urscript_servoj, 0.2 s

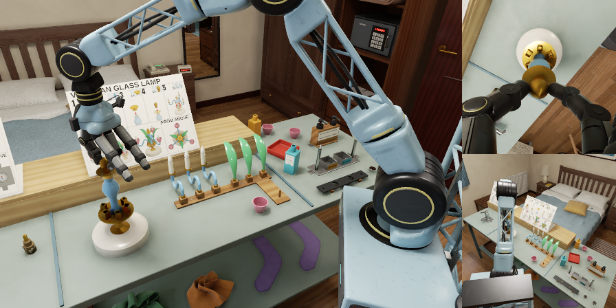R joints 10 36 17 82 -11 63 -155, 813 12 1144, 1 0 -100, -96 28 -1, 26, tips 0 -26 176, 30 124 157, 0 23 178, -30 124 157. Torso joints 567. Base. Camera 283 652 1651, 22 -81 -54, -96 -27 1
servoj([0.1727, 0.6245, 0.2911, 1.4338, -0.1942, 1.1049, -2.7074])
rq_move(212)
set_thumb([0.000, -0.026, 0.176])
set_index([0.030, 0.124, 0.157])
set_middle([0.000, 0.023, 0.178])
set_ring([-0.030, 0.124, 0.157])
set_torso([0.567])
set_base([0.000, 0.000, 0.0000])

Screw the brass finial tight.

servoj([0.1387, 0.6213, 0.2408, 1.4313, -0.1632, 1.1035, -2.5016])
rq_move(240)
set_thumb([0.000, -0.018, 0.173])
set_index([0.030, 0.118, 0.162])
set_middle([0.000, 0.011, 0.174])
set_ring([-0.030, 0.120, 0.160])
set_base([0.000, 0.000, -0.0002])
